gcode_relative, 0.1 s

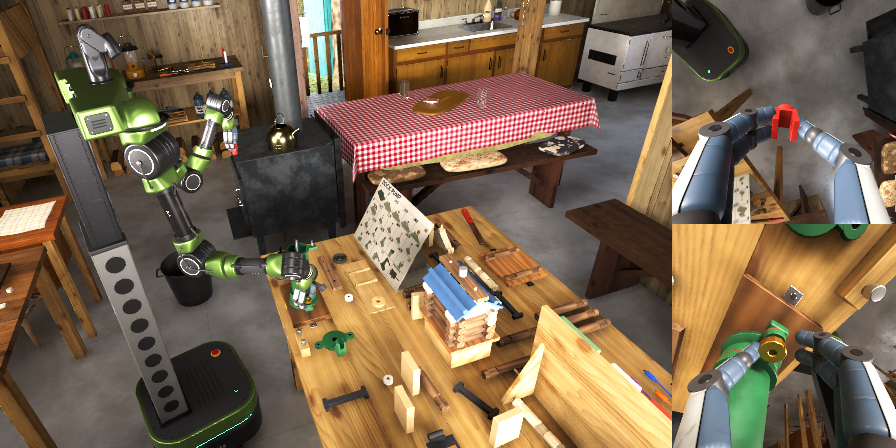R 401 -456 86, -5 13 -99, -90 -43 -1, 35, tips 0 -32 147, 12 20 146, -12 19 146. L 521 371 371, 0 1 -100, 67 74 1, 18, tips 0 18 144, 12 -17 145, -12 -17 145. Base. Camera -118 -1600 1190, 43 73 -54, 84 -54 -7

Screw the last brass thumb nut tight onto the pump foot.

T1 G91 G1 X8.0 Y3.9 Z-0.4 A0.0 B0.0 C0.0 S17.3
T1 M100 (thumb) 0.0 1.6 -1.0
T2 G91 G1 X0.0 Y0.0 Z0.0 A0.0 B0.0 C0.0 S3.8
M100 (base) -0.3 0.2 -0.1
